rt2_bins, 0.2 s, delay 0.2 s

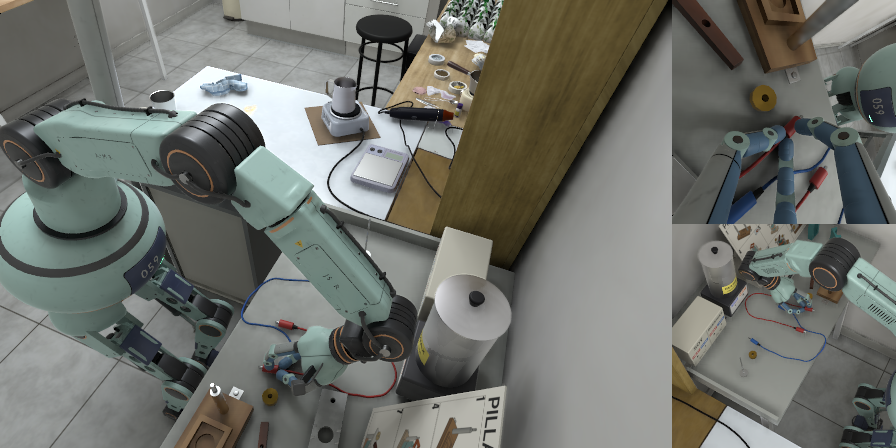R 421 -171 16, -67 -13 -73, -48 83 30, 12, tips 0 -7 145, 19 11 147, -9 8 145. Base. Camera 563 -449 745, -14 66 -74, 97 24 4

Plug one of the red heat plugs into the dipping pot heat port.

0 128 128 132 122 123 123 255 128 128 128 128 128 128 128 128 128 128 128 128
